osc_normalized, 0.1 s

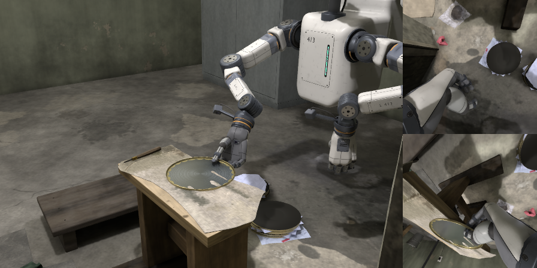R 585 113 338, 89 45 -6, -6 -3 -100, 0, tips 15 37 124, 19 49 125, 4 50 123, -13 49 122, -28 49 109. L 198 198 279, -51 -55 -66, -45 -49 75, 22, tips 15 -29 124, 21 -65 125, 4 -66 125, -13 -66 122, -27 -68 109. Camera 1148 985 864, -47 -79 -39, -86 52 -2

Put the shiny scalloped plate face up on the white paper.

[-0.001, 0.001, 0.021, -0.009, -0.030, 0.001, 1.00, 0.000, 0.000, 0.000, -0.002, -0.006, 0.000, 0.000, 0.000, 0.000, 0.000, 0.000, 0.000, 0.000, 0.000, 0.000, 0.000, 0.000, 0.000, 0.000, 0.000, 0.000, 0.54, 0.000, 0.000, 0.000, 0.000, 0.000, 0.000, 0.000, 0.000, 0.000, 0.000, 0.000, 0.000, 0.000, 0.000, 0.000]
